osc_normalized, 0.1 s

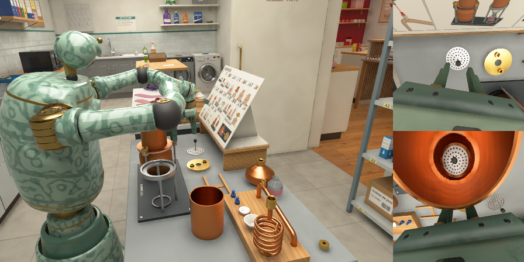R 463 13 170, 0 0 -100, -11 99 0, 26. L 592 195 121, 15 -4 -99, -26 -96 0, 40. Base. Camera 355 -976 582, 19 91 -36, 98 -22 -3

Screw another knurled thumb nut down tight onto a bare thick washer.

[0.001, 0.001, 0.006, 0.000, -0.001, -0.354, 0.77, 0.000, 0.000, 0.000, 0.000, 0.000, 0.000, 0.27, 0.000, 0.000, 0.000]
